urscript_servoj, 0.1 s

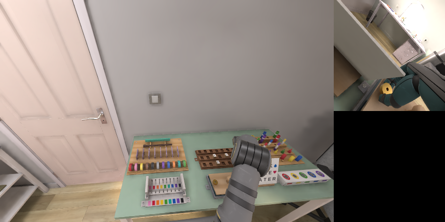R joints 37 43 -3 86 158 -81 -31, 315 -309 61, 0 -1 -100, -100 -2 0, 19, tips 11 23 105, 18 55 105, 3 55 105. Torso joints 510. Base. Camera 29 150 724, 84 -8 -53, -9 -100 0
servoj([0.6480, 0.7524, -0.0456, 1.5025, 2.7582, -1.4141, -0.5429])
rq_move(194)
set_thumb([0.011, 0.023, 0.105])
set_index([0.018, 0.055, 0.105])
set_middle([0.003, 0.055, 0.105])
set_torso([0.510])
set_base([0.000, 0.000, 0.0000])

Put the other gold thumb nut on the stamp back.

servoj([0.7991, 0.8363, 0.0848, 1.3561, 2.8320, -1.5642, -0.3168])
rq_move(242)
set_thumb([0.013, 0.039, 0.100])
set_index([0.017, 0.044, 0.102])
set_middle([0.004, 0.049, 0.103])
set_base([0.000, 0.000, -0.0001])
